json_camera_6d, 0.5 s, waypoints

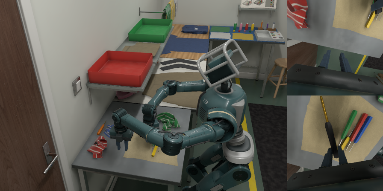R 32 259 1558, 2 86 50, 93 -20 31, 18. L -111 277 1399, 3 86 51, 97 9 -21, 30. Base. Camera 1095, -3 -86 -51
{"right": {"position": [0.032, 0.259, 1.558], "rotation": [-0.374, -0.460, 0.805, 0.927, -0.205, 0.313], "gripper": 0.018}, "left": {"position": [-0.111, 0.277, 1.399], "rotation": [0.227, -0.503, 0.834, 0.973, 0.090, -0.211], "gripper": 0.030}, "base": [0.000, 0.000, 0.000]}

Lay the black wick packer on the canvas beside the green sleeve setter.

{"right": {"position": [0.027, 0.281, 1.544], "rotation": [-0.003, -0.499, 0.867, 1.000, -0.018, -0.007], "gripper": 0.014}, "left": {"position": [-0.110, 0.277, 1.399], "rotation": [0.227, -0.503, 0.834, 0.973, 0.090, -0.210], "gripper": 0.030}, "base": [0.000, 0.000, 0.000]}
